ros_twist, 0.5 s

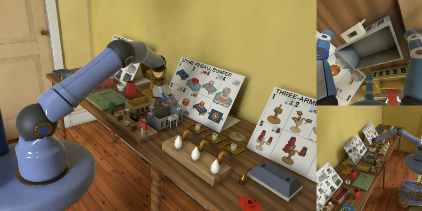R 677 263 93, 19 3 -98, -65 75 -11, 142, tips 0 -82 147, 71 41 147, -71 41 147. Base. Camera 66 -760 701, 44 78 -44, 88 -47 4

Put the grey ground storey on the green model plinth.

twist: {linear: {x: -0.001, y: 0.001, z: -0.059}, angular: {x: 0.02, y: 0.00, z: 0.01}}
gripper: {position: 0.142}
thumb: {thumb_x: 0.000, thumb_y: 0.006, thumb_z: 0.000}
index: {index_x: -0.004, index_y: -0.002, index_z: 0.000}
middle: {middle_x: 0.004, middle_y: -0.002, middle_z: 0.000}
cmd_vel: {linear: {x: 0.000, y: 0.000}, angular: {z: 0.000}}
